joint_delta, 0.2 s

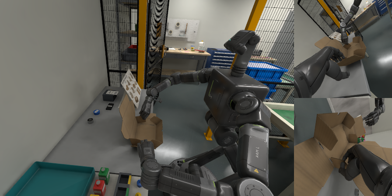R joints 60 44 -79 91 92 -39 -75, 508 -114 861, 47 8 -88, -17 99 0, 0, tips 18 37 105, 19 51 108, 7 45 63, -10 43 56, -22 42 51. L joints 37 59 -41 84 129 -68 -82, 444 262 938, 7 -46 -89, -14 87 -46, 48, tips 15 -15 125, 21 -78 125, 4 -79 126, -12 -79 122, -28 -81 109. Torso joints 341. Base. Camera 450 715 1523, 3 -87 -49, -100 -6 5

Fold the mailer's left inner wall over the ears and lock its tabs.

R497498498495502499495501t501514492i504485489m500499501r500500500l501499501 L444452540413581459390501t500499500r500500500 B500500500
